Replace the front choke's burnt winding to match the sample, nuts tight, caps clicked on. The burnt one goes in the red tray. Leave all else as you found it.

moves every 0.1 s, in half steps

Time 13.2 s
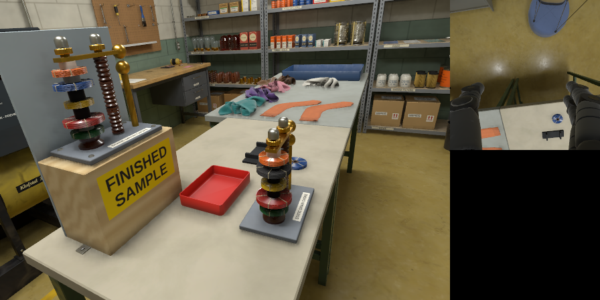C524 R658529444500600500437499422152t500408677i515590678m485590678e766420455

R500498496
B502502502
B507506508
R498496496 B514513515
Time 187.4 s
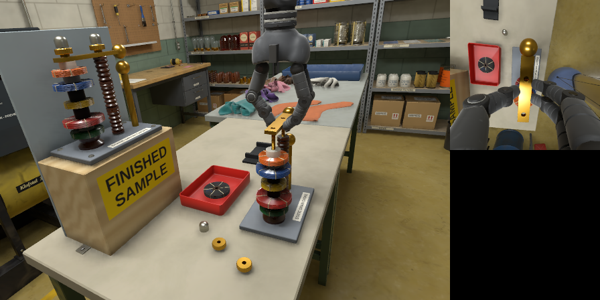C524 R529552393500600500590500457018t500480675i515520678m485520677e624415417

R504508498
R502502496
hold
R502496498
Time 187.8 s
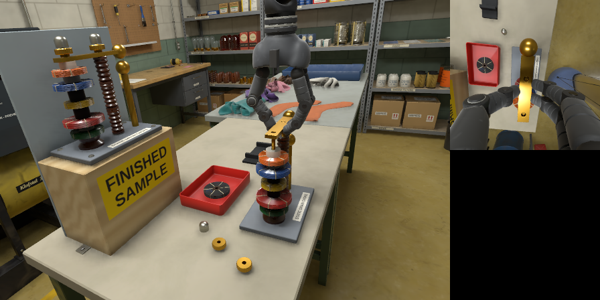C524 R529554393500600500590500457018t500480675i515520678m485520677e624415418

R502496498
hold
hold
hold
R502496498
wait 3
R502504496
R502514496
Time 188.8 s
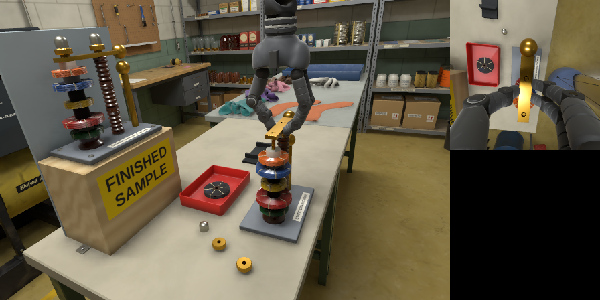C524 R529555393499600500590501457018t500480675i515520678m485520677e623416419

R502522498
R502524498t500524489i500477490
R502518498
R502508498
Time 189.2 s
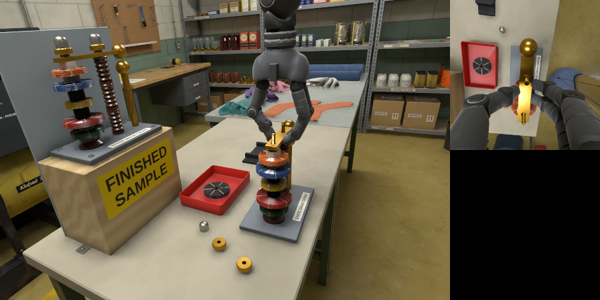C524 R529560393500600500590500457018t500480675i515520678m485520677e621419420

R502502496
hold
R502498498
hold
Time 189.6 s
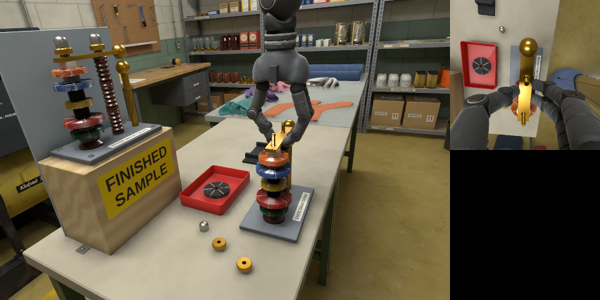C524 R529561393500600500590500457017t500480675i515520677m485520677e620419421

R502500498t500519492i500483493m500483494
R502498498t500506498i500494498m500494498
R502496498t500499500i500501500m500501500
Rt500498500i500502500m500502500
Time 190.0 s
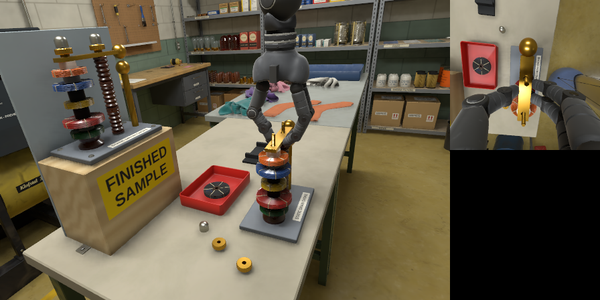C524 R529561393500600500590500457020t500478676i515521677m485521678e620419421

R502494498t500497500i500503500m500503500
R502484498t500497500i500504500m500504500
R502472496t500492500i500508500m500508500
R502450496e517476483
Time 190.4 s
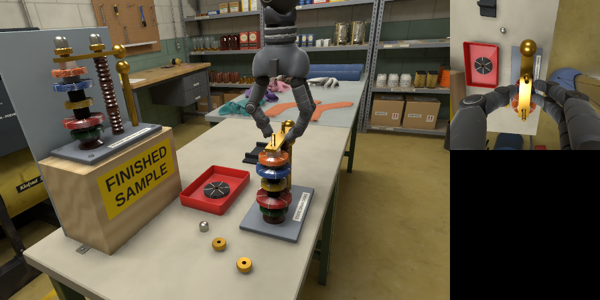C524 R529558393499600500590501457029t500474676i515526678m485525678e622418420

R502434494500498500500
R497434486500490500500
R490448475500480498500
R477466457500464498500
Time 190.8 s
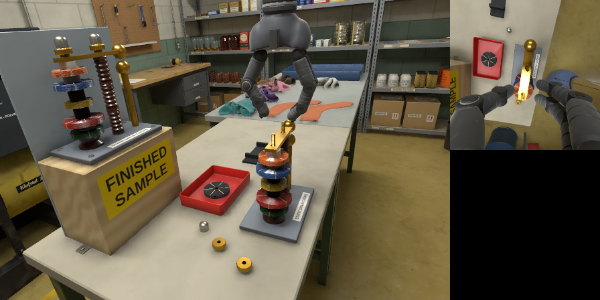C524 R527544389500600500595500467039t500469676i515530678m485530678e625410414

R466482438500450498500e457496493
R463496430500442500500e446514507
R463508428500440500500e440508500
R465518430498440500500e433504490
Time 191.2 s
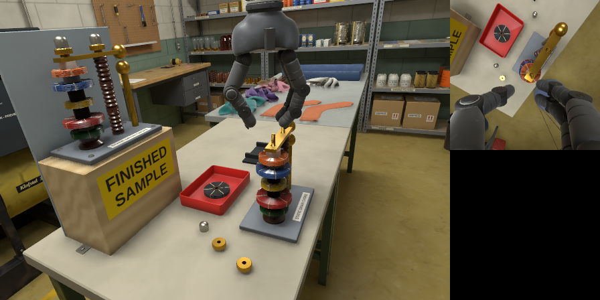C524 R519545375500600501599500510039t500469676i515530678m485530678e613409411

R465528430498442500500e430526508
R466538434498444502500e427532511
R468548438498448502500e422520495
R470558442500452500500e419514487
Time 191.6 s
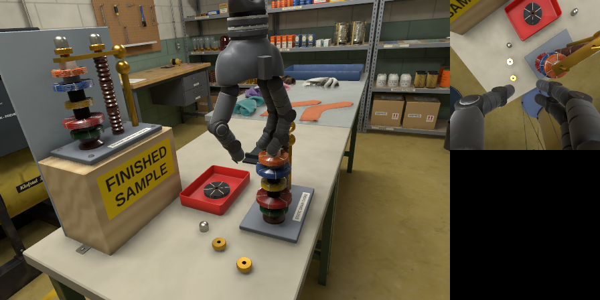C524 R511555361501600501587499550039t500469676i515530678m485530678e595411409

R474566446500456500500e419520487
R479574453498462502500e421530489
R481582461498468502500
R486590471498474502500
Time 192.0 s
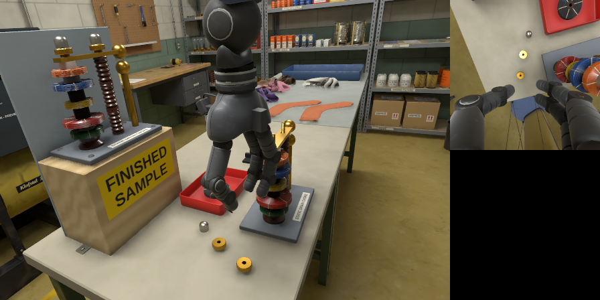C524 R506572351501600501570499572039t500469676i515530678m485530678e576415403

R490596477498480502500
R495590484498488502500e442580528
R497578492500494502500e461600553
R502554498500496502500e479584547
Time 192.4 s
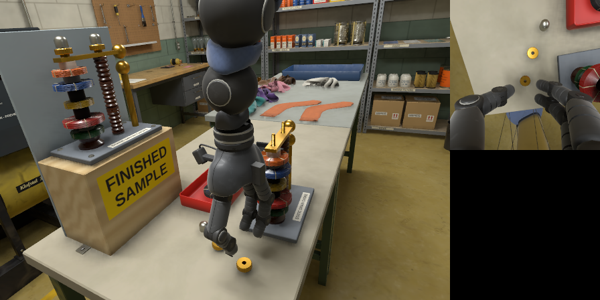C524 R504591349501600500563499577039t500469676i515530678m485530678e562431407

R504532498e490552531
R504512496e495528516
hold
hold
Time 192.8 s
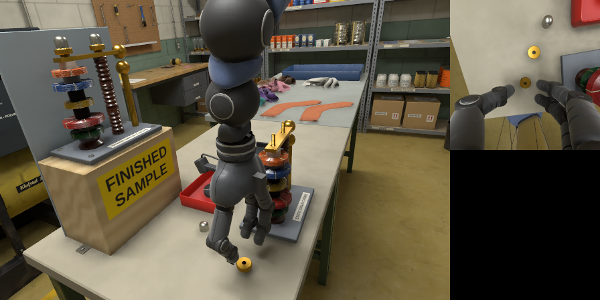C524 R504594348500600500563500578039t500469676i515530678m485530678e560437410

hold
hold
hold
R502506498t500501500i500499500m500499500
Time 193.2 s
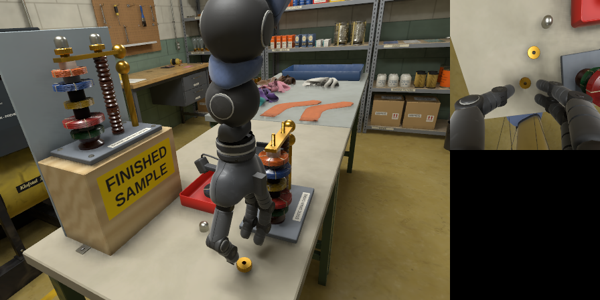C524 R504594349500600500563500578039t500469676i515530678m485530678e560437411

R500516498t500510497i500492498m500492498
R500532496t500503500i500498500m500497500
R500540496t500511497i500491498m500490498
R502536498t500496502i500502501m500502501
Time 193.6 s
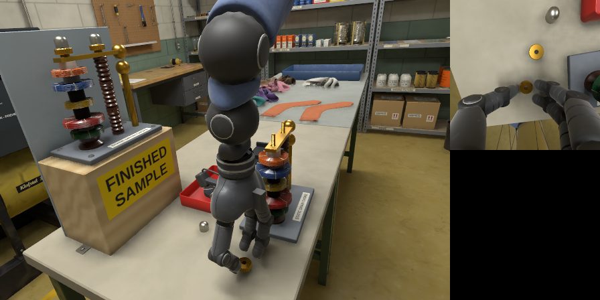C524 R504601348500600500563499578028t500475675i515526677m485525677e556441410

R502522500m500503501
R502512498
R502508498i500502501
hold
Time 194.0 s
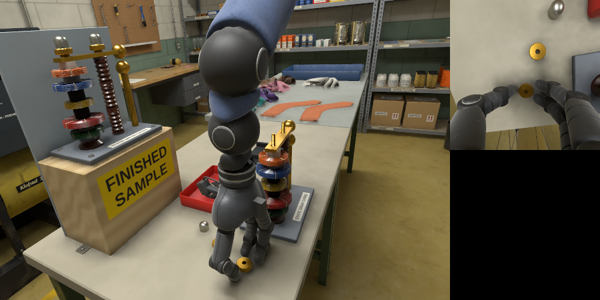C524 R504605348500600500563500578034t500471676i515528678m485527678e553443410

R502500498
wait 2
Rt500504500i500495500m500495500
hold
Ri500495500
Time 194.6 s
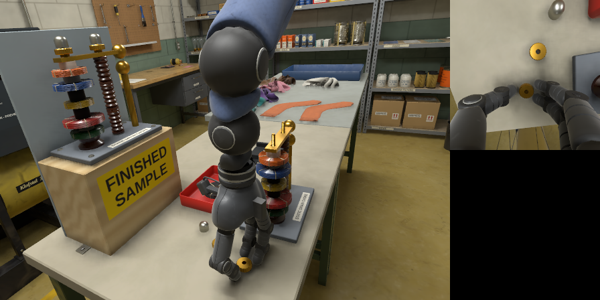C524 R504605348500600500563500578029t500473676i515525678m485524678e554444410

Rt500504500i500495500m500495500
Rt500504500i500495500m500495500
Rt500504500i500495500
Rt500504500i500495500m500495500
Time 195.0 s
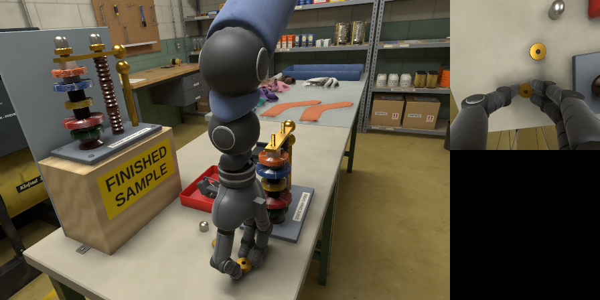C524 R504605348500600500563500578021t500477676i515520678m485520678e554444410

Rt500499500i500498500m500501500
Rt500503499i500498499m500498499
Rt500507498i500495498m500495498
Rt500510496i500493497m500493497
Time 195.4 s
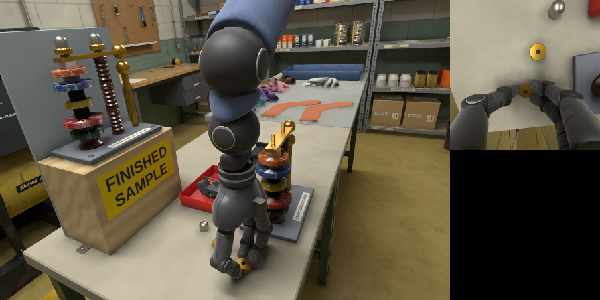C524 R504605348500600500563500578019t500477676i515519678m485519678e554444410

Rt500509497m500493498
Rt500509497
hold
Ri500493498
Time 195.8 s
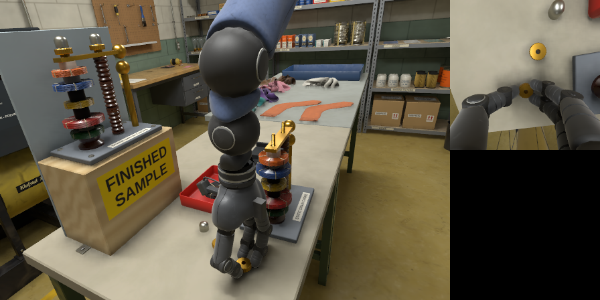C524 R504605348500600500563500578017t500478676i515518678m485518678e554444410

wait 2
R502494498
R502488498
R502478498
R502464498
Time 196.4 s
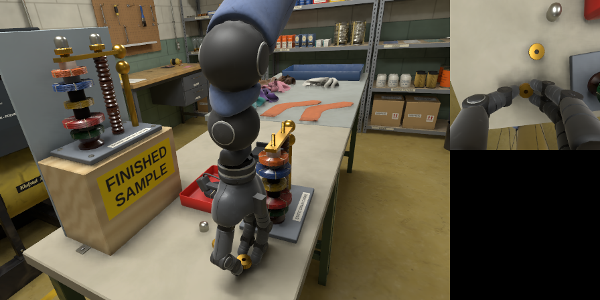C524 R504602349500600500563500578017t500479676i515518678m485518678e555442410

R502442498
R504422500500498500500
R506408504500492500500e559460514
R509402509500488500500
